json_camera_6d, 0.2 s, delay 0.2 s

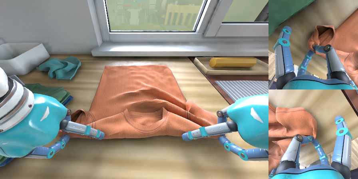R 191 104 209, 1 62 79, -1 79 -62, 0, tips 0 -6 119, 75 0 122, 0 3 119, -76 0 122. L -151 103 214, 0 61 79, 0 -79 61, 0, tips 0 9 122, 76 0 122, 0 -4 119, -75 0 122. Base. Head 0 44. Camera 254, 0 -72 -70
{"right": {"position": [0.191, 0.104, 0.209], "rotation": [1.000, 0.001, -0.015, -0.010, 0.788, -0.616], "gripper": 0.000, "thumb": [0.000, -0.006, 0.119], "index": [0.075, 0.000, 0.122], "middle": [0.000, 0.003, 0.119], "ring": [-0.076, 0.000, 0.122]}, "left": {"position": [-0.151, 0.103, 0.214], "rotation": [-1.000, 0.001, -0.003, -0.003, -0.792, 0.610], "gripper": 0.000, "thumb": [0.000, 0.009, 0.122], "index": [0.076, 0.000, 0.122], "middle": [0.000, -0.004, 0.119], "ring": [-0.075, 0.000, 0.122]}, "base": [0.000, 0.000, 0.000], "head": [0.002, 0.769]}

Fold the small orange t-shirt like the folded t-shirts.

{"right": {"position": [0.191, 0.110, 0.215], "rotation": [1.000, 0.001, -0.015, -0.010, 0.787, -0.616], "gripper": 0.000, "thumb": [0.000, 0.016, 0.101], "index": [0.075, 0.000, 0.122], "middle": [0.000, -0.027, 0.089], "ring": [-0.076, 0.000, 0.121]}, "left": {"position": [-0.151, 0.109, 0.220], "rotation": [-1.000, 0.001, -0.003, -0.003, -0.792, 0.611], "gripper": 0.000, "thumb": [0.000, -0.007, 0.111], "index": [0.076, 0.000, 0.122], "middle": [0.000, 0.015, 0.105], "ring": [-0.075, 0.000, 0.122]}, "base": [0.000, 0.000, 0.000], "head": [0.002, 0.769]}
